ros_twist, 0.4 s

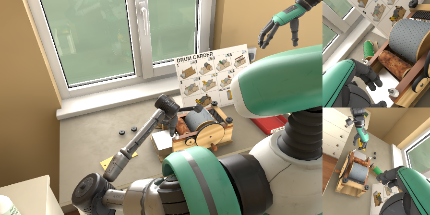R 477 -335 1280, -1 1 -100, 28 96 1, 96, tips 15 -12 123, 21 106 124, 4 106 125, -13 107 122, -28 104 102. L 479 91 1000, 1 0 -100, -95 30 0, 25, tips 15 -28 124, 23 -68 126, 6 -69 125, -10 -40 65, -21 -39 59. Base. Camera -216 330 1655, 77 -23 -59, -32 -95 -5

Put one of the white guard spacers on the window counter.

right_twist: {linear: {x: 0.000, y: 0.000, z: 0.000}, angular: {x: 0.00, y: 0.00, z: 0.00}}
right_gripper: {position: 0.096}
right_thumb: {thumb_x: 0.000, thumb_y: 0.000, thumb_z: 0.000}
right_index: {index_x: 0.000, index_y: 0.000, index_z: 0.000}
right_middle: {middle_x: 0.000, middle_y: 0.000, middle_z: 0.000}
right_ring: {ring_x: 0.000, ring_y: 0.000, ring_z: 0.000}
right_little: {little_x: 0.000, little_y: 0.000, little_z: 0.000}
left_twist: {linear: {x: -0.006, y: -0.022, z: 0.012}, angular: {x: 0.00, y: -0.01, z: 0.10}}
left_gripper: {position: 0.030}
left_thumb: {thumb_x: 0.000, thumb_y: 0.000, thumb_z: 0.000}
left_index: {index_x: 0.000, index_y: 0.000, index_z: 0.000}
left_middle: {middle_x: 0.000, middle_y: 0.000, middle_z: 0.000}
left_ring: {ring_x: 0.000, ring_y: 0.000, ring_z: 0.000}
left_little: {little_x: 0.000, little_y: 0.000, little_z: 0.000}
cmd_vel: {linear: {x: 0.000, y: 0.000}, angular: {z: 0.000}}
